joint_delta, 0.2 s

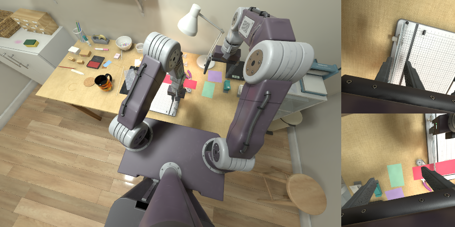R joints -8 32 76 0 72 8, 486 -131 1064, 0 0 -100, 0 100 0, 110. L joints -20 48 113 -1 19 19, 391 67 830, 0 0 -100, 3 100 0, 30. Torso joints 683. Camera -2 12 1569, 36 9 -93, 23 -97 0

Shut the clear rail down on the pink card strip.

R500499502500499500500 L545501520504478452500
